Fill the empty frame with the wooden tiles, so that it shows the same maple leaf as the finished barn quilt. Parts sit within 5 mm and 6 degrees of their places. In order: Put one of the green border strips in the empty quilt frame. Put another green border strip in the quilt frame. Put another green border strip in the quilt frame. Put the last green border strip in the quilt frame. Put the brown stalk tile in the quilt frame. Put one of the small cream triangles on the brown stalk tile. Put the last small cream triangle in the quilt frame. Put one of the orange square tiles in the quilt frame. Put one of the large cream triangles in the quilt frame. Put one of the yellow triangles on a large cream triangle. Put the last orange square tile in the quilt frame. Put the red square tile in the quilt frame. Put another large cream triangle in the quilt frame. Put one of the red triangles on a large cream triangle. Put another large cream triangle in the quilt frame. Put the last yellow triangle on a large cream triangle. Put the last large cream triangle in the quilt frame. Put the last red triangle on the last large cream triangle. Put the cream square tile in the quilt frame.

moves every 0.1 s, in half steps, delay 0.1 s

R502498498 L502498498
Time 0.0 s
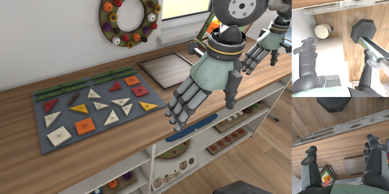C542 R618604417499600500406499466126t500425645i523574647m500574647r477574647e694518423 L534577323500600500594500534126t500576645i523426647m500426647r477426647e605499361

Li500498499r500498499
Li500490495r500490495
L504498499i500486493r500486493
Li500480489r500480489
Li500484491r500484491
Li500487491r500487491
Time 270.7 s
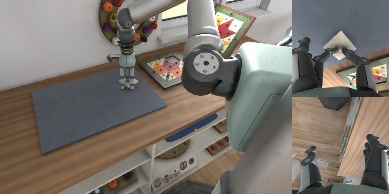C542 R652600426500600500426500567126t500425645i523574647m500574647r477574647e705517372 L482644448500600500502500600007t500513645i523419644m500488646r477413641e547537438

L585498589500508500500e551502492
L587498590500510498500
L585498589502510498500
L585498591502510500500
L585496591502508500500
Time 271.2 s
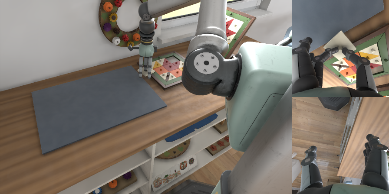C542 R652600426500600500426500567126t500425645i523574647m500574647r477574647e705517372 L504644473500600500510500599007t500513645i523422645m500488646r477418644e560538436

L583496589500508498500
L585498589500510498500
L582498587502508500500
L582498587502508500500e490538519
L576502582502508498500e485556526
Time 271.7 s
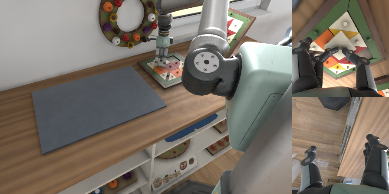C542 R652601426500600500426500567126t500425645i523574647m500574647r477574647e705517372 L527644499500600500519500598007t500513645i523422645m500488646r477418644e563542438

L569506575500508498500e472566531
L551508557500506500500e466556526
L537508539502504498500e465544522
L522504521502502498500
L509502507
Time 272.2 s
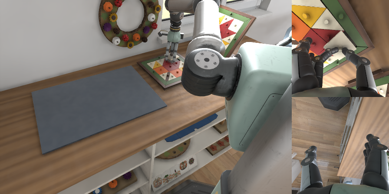C542 R652601426500600500426500567126t500425645i523574647m500574647r477574647e705517371 L544647517500600500524501597007t500513645i523422645m500488646r477418644e557556444

L504500501
hold
L500498498
hold
hold
hold
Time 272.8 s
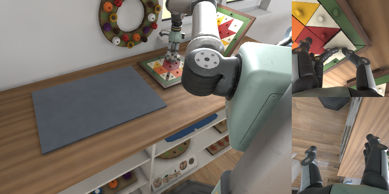C542 R652601426500600500426500567126t500425645i523574647m500574647r477574647e705517371 L545647519500600500525500597007t500513645i523422645m500488646r477418644e556557445

L501508496
L502518496500502500500
L502522496
L501520496t500494498m500509497
L499514496t500498499m500503499
L501510496t500501500m500499500
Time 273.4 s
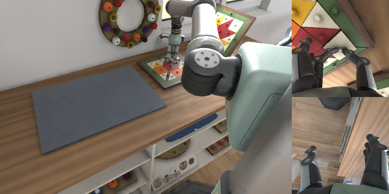C542 R652601426500600500426500567126t500425645i523574647m500574647r477574647e705517371 L545652519500600500526500597007t500513645i523422645m500488646r477418644e556560445

L501508496
L501506496t500501500m500499500
Lt500501500
Lt500504500i500498499m500497500r500499499
Lt500508500i500491496m500494500r500492495
L500494498t500509500i500487493m500493500r500488492
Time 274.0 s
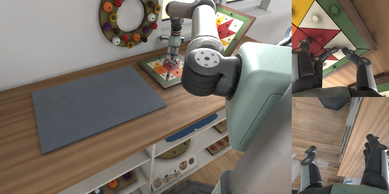C542 R652600426500600500426500567126t500425645i523574647m500574647r477574647e705517371 L545654519500600500526500597011t500515645i523422645m500485647r477418644e556561445

Lt500508500i500483490m500496500r500487491
Lt500503500i500485490m500499500r500487491
Lt500499500i500488491r500490493
Lt500498500i500493494r500493494
L499492496i500496496r500497497
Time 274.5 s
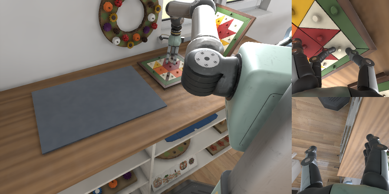C542 R652601426500600500426500567126t500425645i523574647m500574647r477574647e705517371 L545653519500600500526500597025t500523645i523402633m500480647r477401632e556561445

L499460496i500497498r500498498
L501420494r500496496
L498374488r500496496
L491348473t500502500m500498500
L475374442t500506500m500495500r500496496
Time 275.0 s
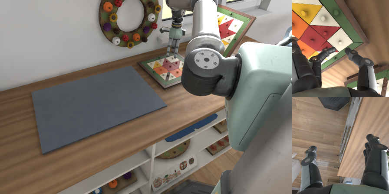C542 R652601426500600500426500567126t500425645i523574647m500574647r477574647e705517371 L545638518500600500526500597023t500521645i523397629m500480647r477400632e556552443

L461422412t500509500m500491500r500496496e549418448
L451464391t500511500m500489500e560428443
L447488380t500512500m500488500e557446445
L443500376t500513500m500488500e552468454
L441502378t500513500m500488500e539470459
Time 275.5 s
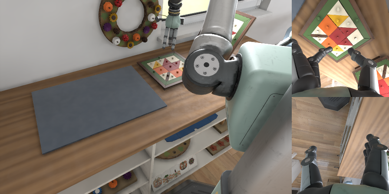C542 R653600426500600500426500567126t500425645i523574647m500574647r477574647e705517372 L535618495500600501525499597043t500531645i523397629m500470647r477401632e569530429

L446500386t500514500m500487500e525470463
L449500395t500512500m500489500e518478472
L460502416t500508500e512490483
L473500442e504488486
L482500465e495486489
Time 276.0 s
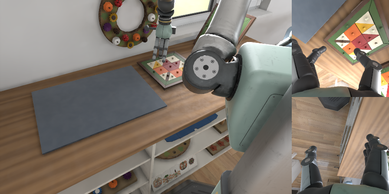C542 R652600425500600500426500567126t500425645i523574647m500574647r477574647e705517372 L522618466501600501525499597076t500547645i523397629m500454647r477401632e576523420

L490498485500502502500e493486491
L497500494
hold
hold
hold
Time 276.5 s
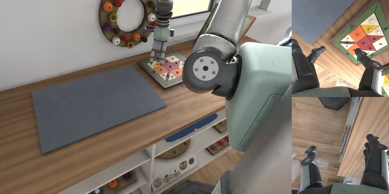C542 R652601426500600500426500567126t500425645i523574647m500574647r477574647e705517372 L519618461500600501526500597078t500549645i523397629m500453647r477401632e576521417

hold
L498498498
hold
L498500500
hold
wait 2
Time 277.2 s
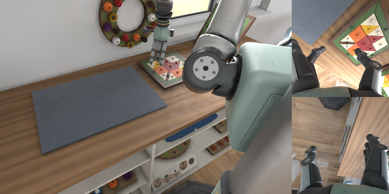C542 R652601426500600500426500567126t500425645i523574647m500574647r477574647e705517372 L519619462500600500526500597079t500549645i523397629m500452647r477401632e575521418

hold
hold
hold
hold
hold
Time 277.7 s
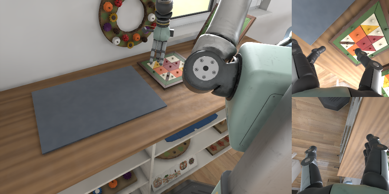C542 R652600426500600500426500567126t500425645i523574647m500574647r477574647e705517372 L519619462500600500526500597079t500549645i523397629m500452647r477401632e575521418

hold
hold
hold
hold
hold
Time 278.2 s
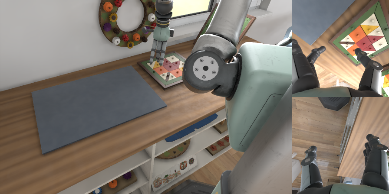C542 R652601426500600500426500567126t500425645i523574647m500574647r477574647e705517372 L519619462500600500526500597079t500549645i523397629m500452647r477401632e575521418

done
